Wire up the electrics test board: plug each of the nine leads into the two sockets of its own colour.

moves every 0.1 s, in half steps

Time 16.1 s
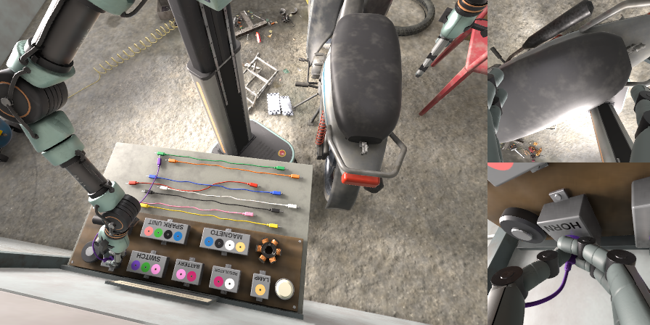C565 R382696260448575460579525444000t500494643i512497642m488512648e392589327 L628656399499600500436500423126t500575645i512426647m488426647e569620447

Rt500523486
hold
hold
R497506503t500516491i500493496m500482492
R499502503t500504498i500498499m500495498
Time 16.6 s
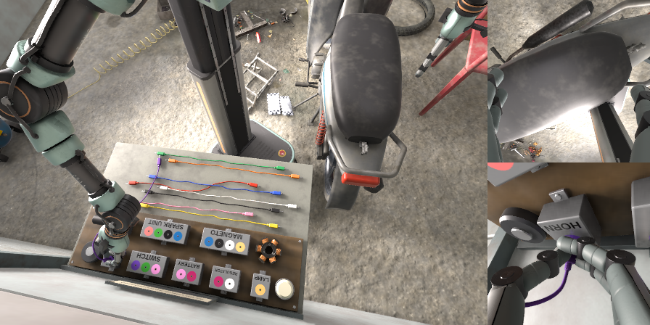C565 R382696260448575460579525444000t500493643i512497642m488512648e392589327 L628656399499600500436500423126t500575645i512426647m488426647e569620447

R499500503t500499500i500501500m500501500
R499498503t500498500i500502500m500502500
R501496504t500497500i500503500m500503500
R505490507t500495500i500508501m500504499
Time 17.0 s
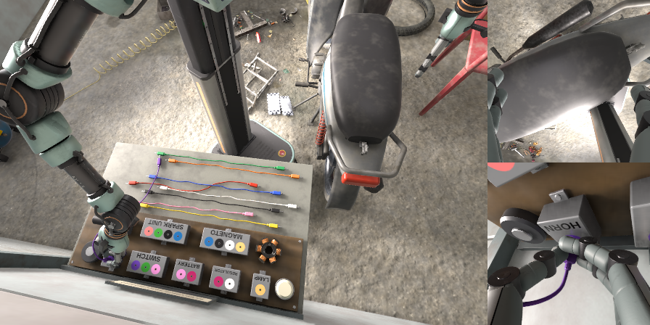C565 R383695260448576461579525444000t500490643i512499642m488516648e392587326 L627656398500600500436500423126t500575645i512426647m488426647e569620447

R513480510t500491501i500516503m500507499
R520466518501500502500t500491502i500517504m500505499
R531454531511500506500i500513503m500502499
R539448545527500513500t500496501i500508502
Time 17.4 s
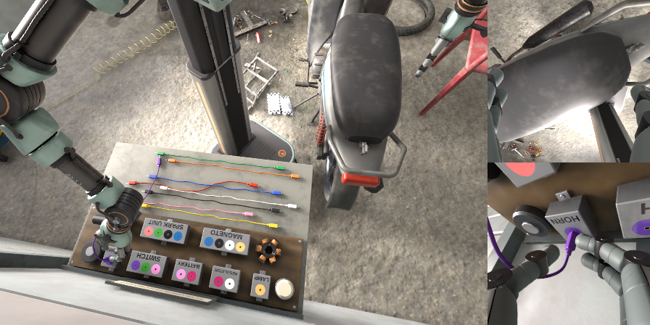C565 R387690264447576463579528445019t500482645i512515646m488520647e390580322 L627656399500600500436500423126t500575645i512426647m488426647e569620447

R542452563546496519500
R538460580563494518500
R530474593572490513500
R523486603575486505500i500501500
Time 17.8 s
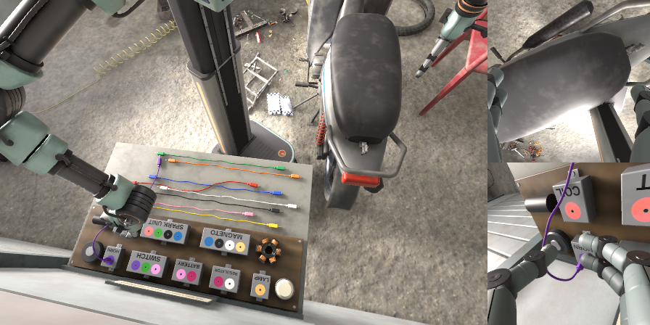C565 R395682282439579496577557471022t500480645i512519646m488520646e393571312 L628656398500600500436500423126t500575645i512426647m488426647e569620447

R516496607575484494500
R512502607574482486500
R512504607573480478500
R513506604570482470500
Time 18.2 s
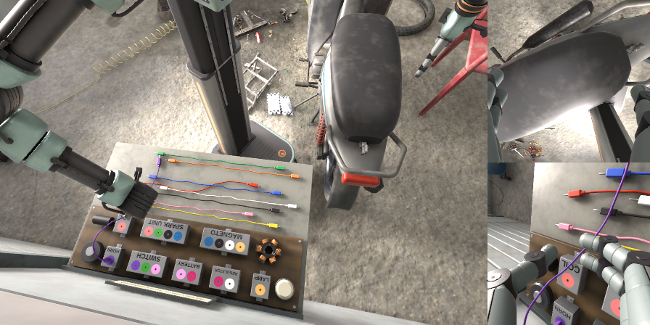C565 R399682305447579530584552513023t500480645i512519647m488520646e393570312 L627656399500600500436500423126t500575645i512426647m488426647e569620447

R510510603565482464500
R509514600560486457500
R509520600556488452500
R509528593551490448500
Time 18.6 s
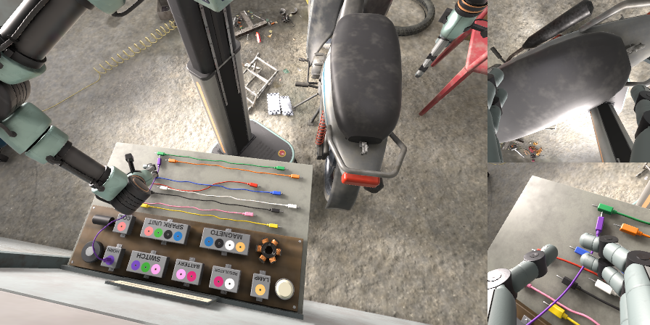C565 R402686326467574558592513536023t500480645i512519647m488520646e389574319 L628656398500600500436500423126t500575645i512426647m488426647e569620447

R505542584543494445500
R504552571538500442500
R503554551528504450500
R500548528517504461500
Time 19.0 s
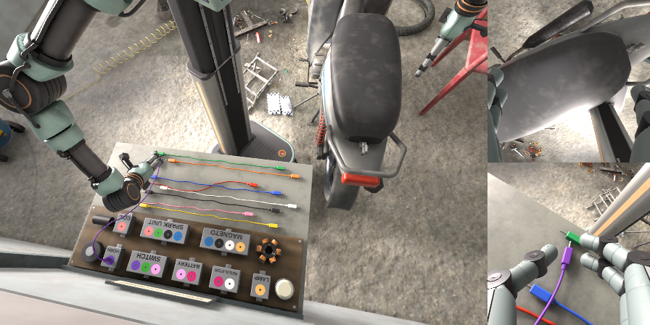C565 R403696339494565575589470533023t500480645i512519647m488520646e389589334 L627656399500600500436500423126t500575645i512426647m488426647e569620447

R499538513509502475500
R500530506504500488500
R500516504500500496500
hold
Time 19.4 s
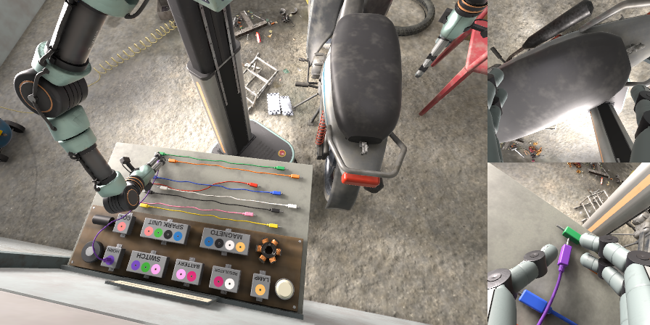C565 R403702341501563578586460531023t500480645i512519647m488520646e394598337 L628656398500600500436500423126t500575645i512426647m488426647e569620447

hold
R498498501
R498500501t500504500i500496500m500496500
R500510500498498501500t500505500i500495500
R500520500m500496500
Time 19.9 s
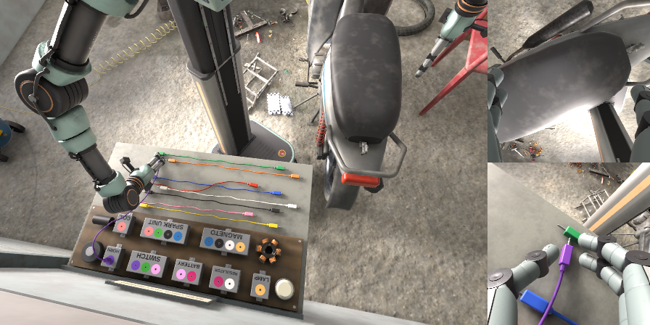C565 R403702341501563577586461532019t500482645i512518647m488518646e395598337 L628656399500600500436500423126t500575645i512426647m488426647e569620447

R501522502498498501500t500505500i500495500m500495500
R501518502498498501500t500505500i500495500
R499510503498498501500t500505500i500495500m500495500
R499504503t500505500i500495500m500495500
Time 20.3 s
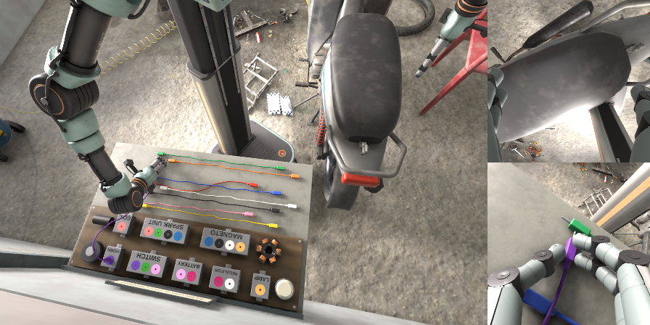C565 R403706340499564577586461533008t500488645i512512647m488513646e397602338 L628656399500600500436500423126t500575645i512426647m488426647e569620447

R499502503t500499500i500495500m500501500
Ri500495500m500501500
Rt500501500i500499500m500497499
R501502502t500511496i500493496m500488496
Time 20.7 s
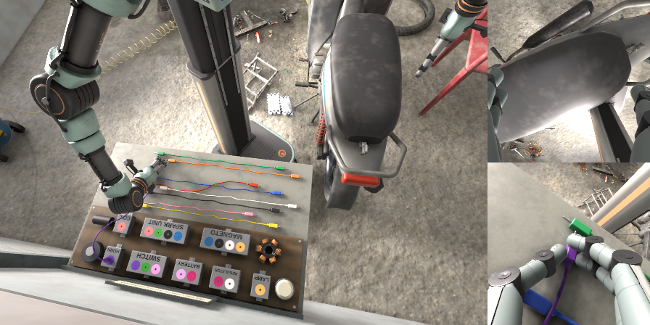C565 R403707340499564577586462534003t500490645i512506647m488514647e398602338 L628656399500600500436500423126t500575645i512426647m488426647e569620447

Rt500521490i500486492m500480492
Rt500526484i500481489m500475488
Rt500524485
Rt500522486i500487493m500473487
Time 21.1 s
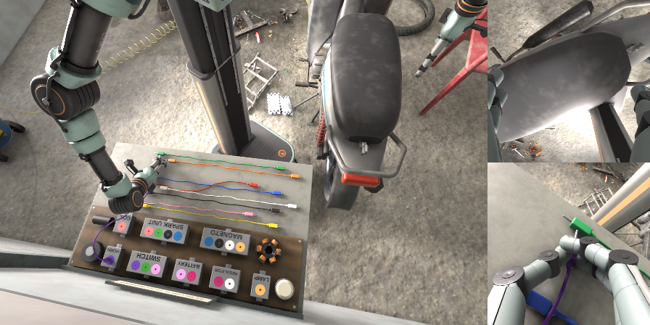C565 R403707340499564576586461534000t500495643i512499642m488514647e398602338 L628656399500600500436500423126t500575645i512426647m488426647e569620447

hold
hold
R498482501498498501500
R499462498498496507500
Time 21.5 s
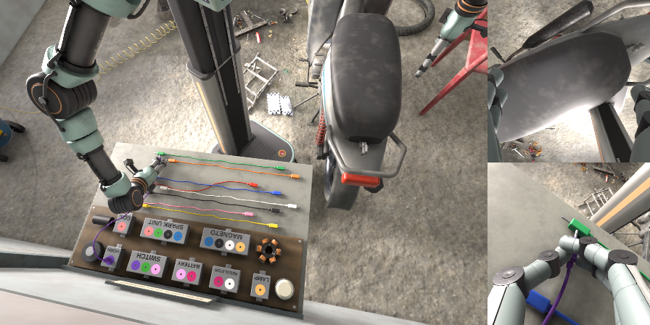C565 R403706340499565576586462534000t500495643i512499642m488514647e397601338 L628656399500600500436500423126t500575645i512426647m488426647e569620447

R499442496495492521500t500519489i500490495m500474488
R503430490490486536500t500515492i500493496m500478490
R505412474481484550500t500518490i500491495m500476488
R506402455471484558500t500520488i500489494m500474487
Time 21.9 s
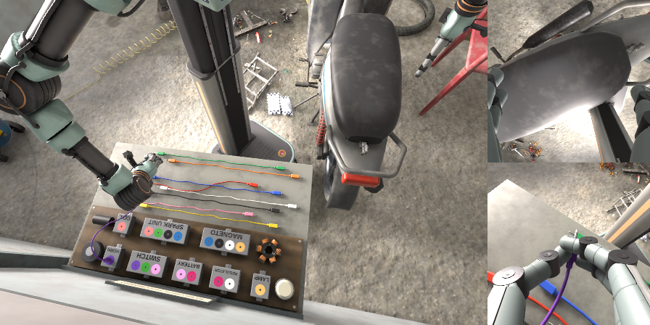C565 R403689336471568568589492546000t500494644i512499643m488514647e389587332 L627656399500600500436500423126t500575645i512426647m488426647e569620447

R507410431462488556500t500522487i500488493m500473486
R509426406453494551500
R508448388445498545500m500472486
R505468380439502537500
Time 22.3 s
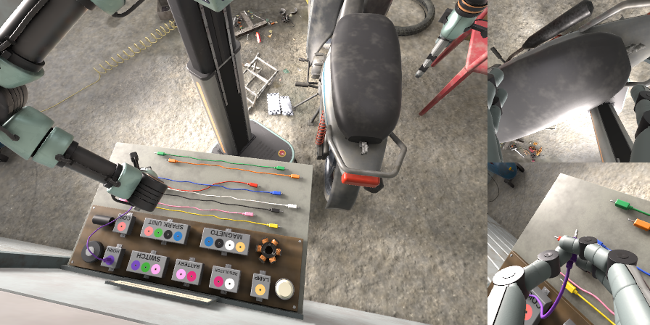C565 R404676314443572541581540544000t500495643i512499643m488513647e392572314 L628656398500600500436500423126t500575645i512426647m488426647e569620447

R504484378432506529500
R504492378428508520500t500519489i500490494m500474487
R505498380425510510500t500520488i500489493m500473486
R505502382423510502500t500521487i500488493m500472485
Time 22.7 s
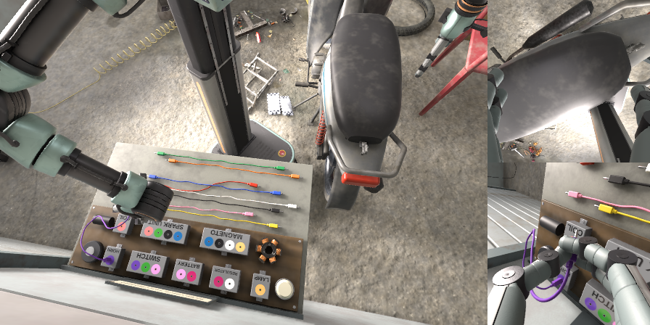C565 R405674287435576506576564511000t500494643i512499642m488513647e395572310 L627656399500600500436500423126t500575645i512426647m488426647e569620447

R507508386424510493500
R504516395425510484500
R498528408428512475500
R492538424434512470500
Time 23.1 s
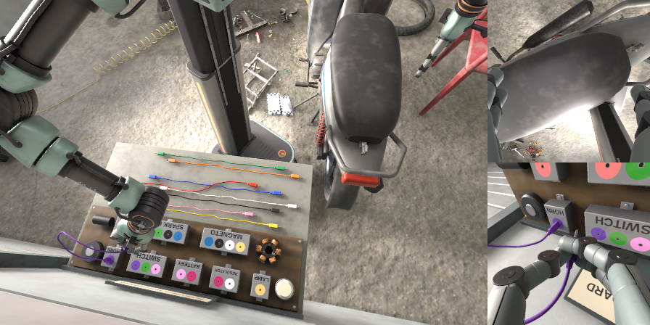C565 R406679264444577470582549472000t500495643i512499642m488513647e394575313 L628656398500600500436500423126t500575645i512426647m488426647e569620447

R488544447447508469500
R488544468459506473500
R487538484475504480500
R489530494487500488500
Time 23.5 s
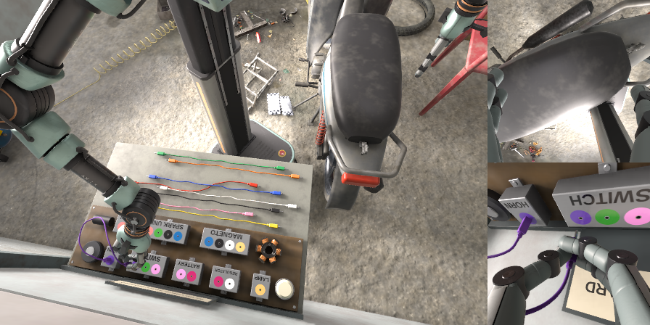C565 R403687257455576453587526459000t500495643i512499642m488513647e392583321 L627656399500600500436500423126t500575645i512426647m488426647e569620447

R493516498494500496500t500519489i500490494m500473486
R499506503497500499500t500516491i500494497m500481492
Rt500510495i500499500m500486495
Rt500509496
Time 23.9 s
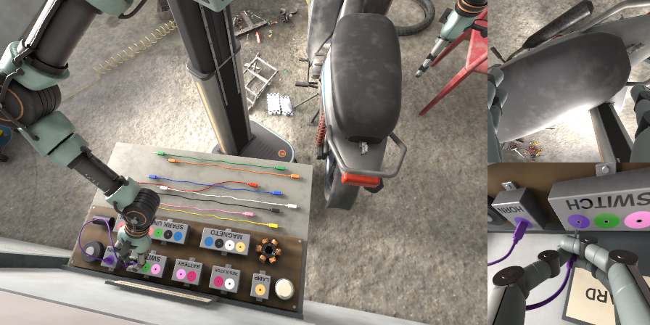C565 R403689257456576452588525459000t500494644i512500643m488514648e392586324 L628656398500600500436500423126t500575645i512426647m488426647e569620447

hold
hold
R499496503
R500496504
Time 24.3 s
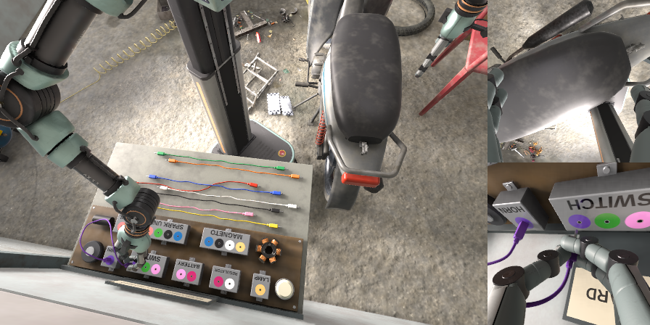C565 R403689257456576452588525459000t500494644i512500644m488514648e392586324 L628656398500600500436500423126t500575645i512426647m488426647e569620447

hold
hold
hold
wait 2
R501500502
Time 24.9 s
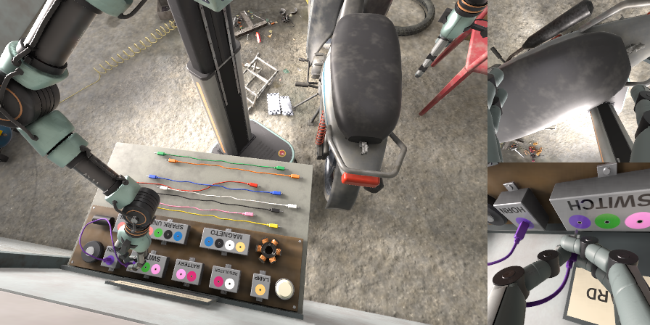C565 R403689257456576452588525459000t500494644i512500644m488514648e392585324 L628656398500600500436500423126t500575645i512426647m488426647e569620447

R501504502
R501506502
R501508502
R499510503
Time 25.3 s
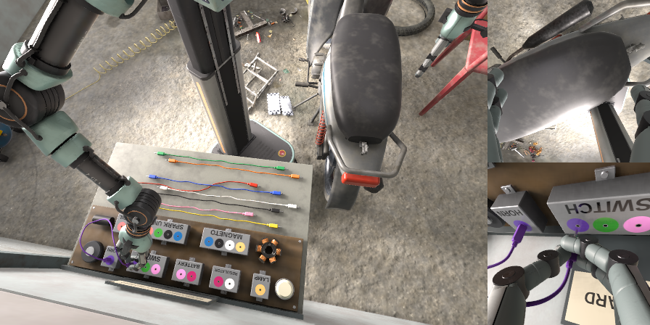C565 R403691257456576452588525459000t500494644i512500644m488514648e393588325 L628656398500600500436500423126t500575645i512426647m488426647e569620447

R499510503
R499508503
R499508503
R499510503
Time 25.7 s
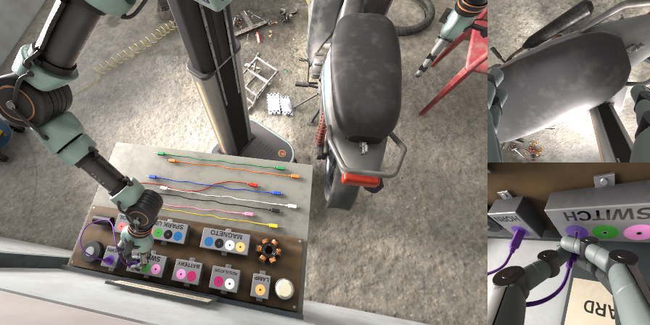C565 R403693257456576452588525459000t500494644i512500644m488514648e394591327 L628656399500600500436500423126t500575645i512426647m488426647e569620447

R499512503
R497512503
R496512501t500513493i500495497m500483493
R496512501t500516491i500493496m500481492
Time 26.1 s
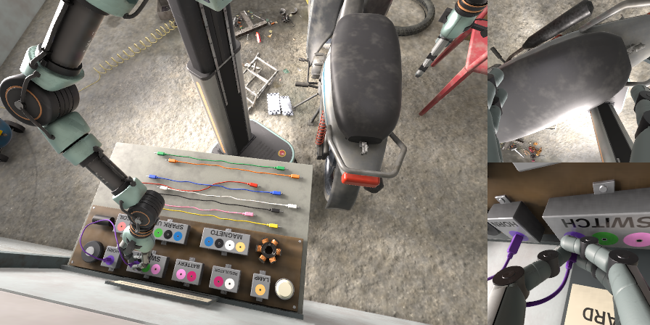C565 R403695257456575451588525459000t500494644i512500644m488514647e395594329 L628656399500600500436500423126t500575645i512426647m488426647e569620447

R494514502t500519490i500491495m500479491
R494512502t500521488i500489495m500477490
R494512502t500523486i500488493m500475488
Rt500524485i500487493m500474488
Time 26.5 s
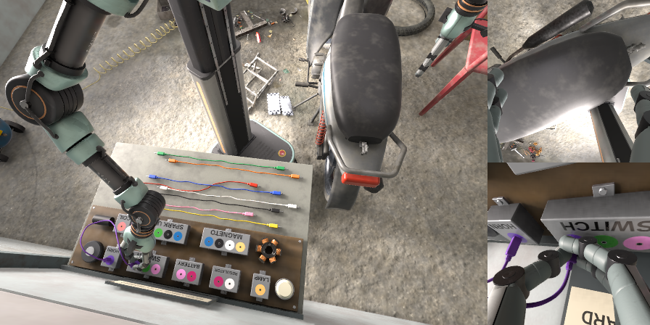C565 R403696257456575451588525459000t500495644i512499643m488513647e395595329 L628656399499600500436500423126t500575645i512426647m488426647e569620447

hold
hold
R496506501t500521487i500491494m500476489
R499500503t500509494i500502499m500487494
R500498500t500492500i500515503m500500498
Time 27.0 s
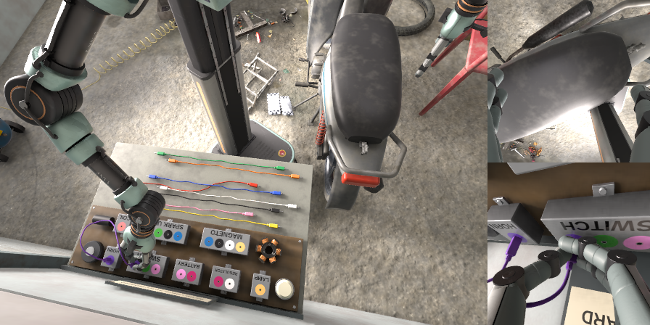C565 R403695257456575451588525459000t500495643i512498643m488514647e395594329 L628656399499600500436500423126t500575645i512426647m488426647e569620447

R500498500t500485502i500519504m500506499
R501494504t500484503i500518504m500507500
R504488509t500488502
R513478516t500496501i500508502m500503501
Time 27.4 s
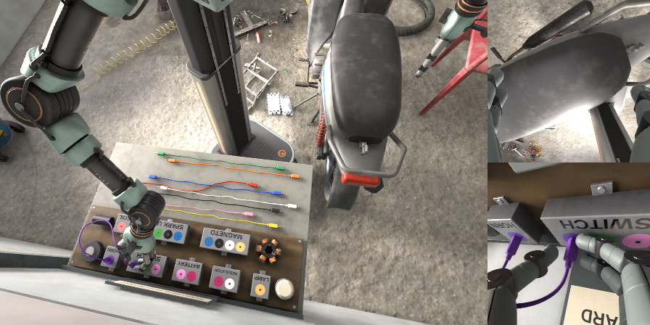C565 R404695257456576452588525459022t500479645i512517646m488519646e394593329 L628656398500600500436500423126t500575645i512426647m488426647e569620447

R524468523i500503500
R543460533500502494500t500502500i500501500m500499500
R562454544500506485500
R582454556502508473500
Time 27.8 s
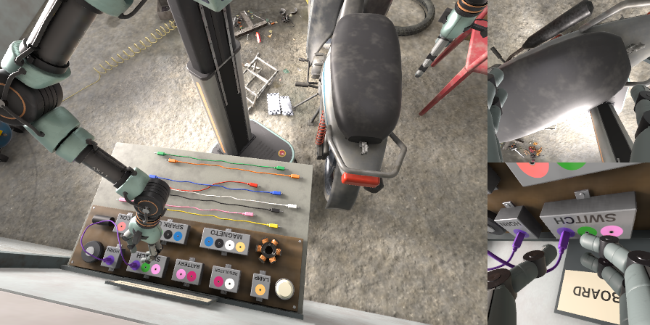C565 R411688262458577452588522458024t500479646i512520647m488520647e391585325 L627656399500600500436500423126t500575645i512426647m488426647e569620447

R596462563503512464500
R606472568506514461500
R611482568507514458500
R611488568509514456500
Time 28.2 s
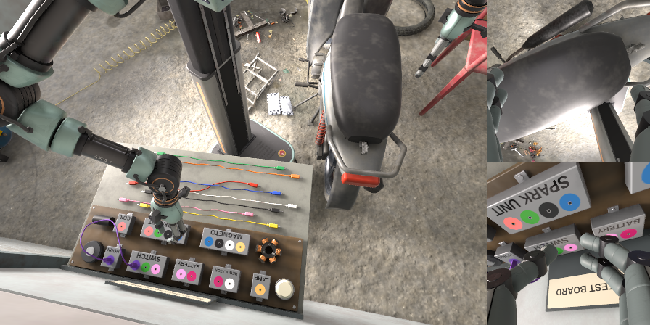C565 R432681275475587457587501451023t500480646i512520647m488519647e391578319 L628656398500600500436500423126t500575645i512426647m488426647e569620447

R611494568510516453500
R611498568512516454500
R611500564512516454500
R612502566512516454500
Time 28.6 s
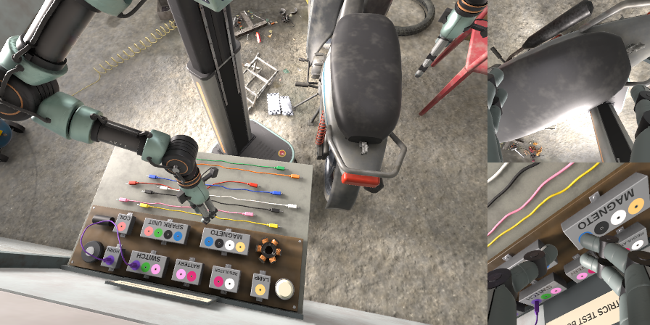C565 R459681291503594466575475439023t500480646i512520647m488519647e390588330 L627656399500600500436500423126t500575645i512426647m488426647e569620447

R609504565514516454500
R612506566516516453500
R611506564517516455500
R611508564517516455500
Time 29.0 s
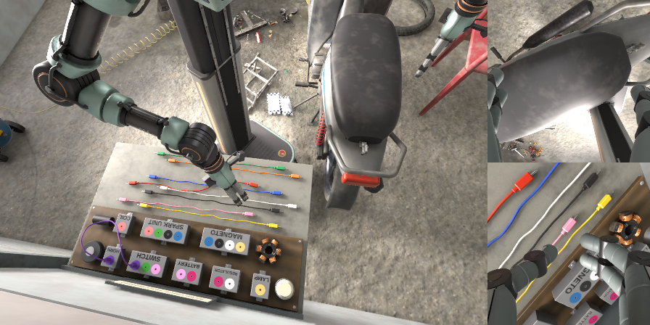C565 R484682304531592474556461427023t500480646i512520647m488519647e397605351 L628656399500600500436500423126t500575645i512426647m488426647e569620447

R609512565517516455500
R610518567517516457500
R612524566518516459500
R603534561520514462500
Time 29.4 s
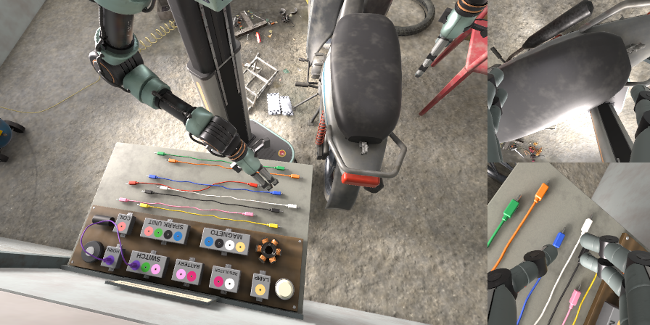C565 R508686317555581479533456417023t500480646i512520647m488519647e414617374 L628656399500600500436500423126t500575645i512426647m488426647e569620447

R593544556520512464500
R570556541518512469500
R543560528512510476500
R518550514508506486500
